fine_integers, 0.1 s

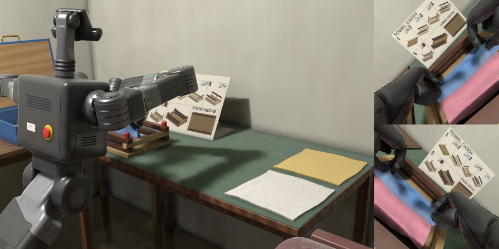R 429 100 854, 7 1 -100, 99 11 7, 1, tips 19 44 122, 25 61 126, 7 60 125, -10 43 56, -22 42 51. L 441 286 853, 7 -2 -100, -97 24 -7, 0, tips 16 -44 121, 24 -60 125, 5 -57 125, -10 -43 56, -22 -42 51. Base. Camera -673 -1132 1349, 73 62 -29, 64 -77 -3
42894,9986,85380,20630,23051,821,128,1852,4428,12185,2481,6131,12586,699,5981,12503,-1005,4335,5563,-2159,4174,5079,44126,28590,85345,-19128,24382,-915,0,1633,-4409,12145,2367,-5964,12542,539,-5730,12458,-1035,-4337,5601,-2188,-4191,5114,0,0,0

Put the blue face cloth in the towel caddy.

42337,9997,84865,20627,23038,804,0,1876,6482,11157,2142,4475,11970,564,4600,11806,-1019,4367,5537,-2087,4095,5132,43581,28706,84883,-19128,24385,-911,0,1869,-6413,11138,2078,-4398,11927,493,-4565,11909,-1022,-4303,5618,-2147,-4189,5122,8,-5,0
